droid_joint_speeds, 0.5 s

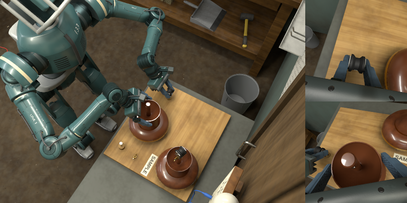R joints 70 25 -65 109 -128 81 40, 509 4 169, 52 36 -78, 57 -82 0, 110. L joints 52 42 -61 118 -148 90 66, 505 175 73, 58 5 -81, 8 -100 -1, 31. Torso joints 406. Camera 856 -452 1365, -27 37 -89, 82 57 0

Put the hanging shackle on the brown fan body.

[0.05, 0.14, 0.10, 0.26, 0.17, 0.20, 0.12, 0.00, 0.18, -0.04, 0.12, 0.05, 0.21, 0.19, -0.07, 0.80, 0.000]
